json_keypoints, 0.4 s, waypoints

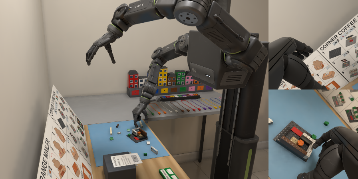R 325 -236 857, -14 7 -99, 95 29 -11, 40, tips 13 3 104, 13 74 105, 5 37 62, -8 34 55, -18 32 50. L 568 -23 1250, 0 0 -100, -100 0 0, 81, tips 13 10 103, 18 -89 104, 3 -90 105, -11 -90 102, -24 -88 86. Base. Camera 697 898 1412, -27 -92 -29, -96 27 1
{"right": {"points": [341.7, -244.9, 975.6, 296.8, -244.6, 860.4, 353.4, -227.3, 853.8], "thumb": [13.2, 3.4, 104.2], "index": [12.7, 74.2, 105.3], "middle": [5.4, 36.8, 62.1], "ring": [-8.0, 34.2, 54.9], "little": [-18.3, 32.5, 49.8]}, "left": {"points": [568.2, -23.0, 1369.9, 517.6, -22.8, 1250.0, 618.2, -22.8, 1249.8], "thumb": [12.7, 10.4, 103.3], "index": [17.7, -89.1, 104.2], "middle": [3.3, -89.6, 105.2], "ring": [-10.5, -90.1, 102.1], "little": [-23.7, -87.9, 85.7]}, "base": [0.0, 0.0, 0.000]}

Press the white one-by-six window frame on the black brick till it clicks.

{"right": {"points": [339.9, -246.4, 958.1, 293.9, -245.7, 843.4, 350.0, -228.5, 836.3], "thumb": [13.1, 3.5, 104.2], "index": [12.7, 74.4, 105.3], "middle": [5.4, 36.6, 61.6], "ring": [-8.0, 34.3, 54.9], "little": [-17.9, 32.5, 49.2]}, "left": {"points": [568.6, -22.7, 1369.8, 517.9, -22.4, 1250.0, 618.5, -22.4, 1249.7]}, "base": [0.2, 0.0, 0.000]}
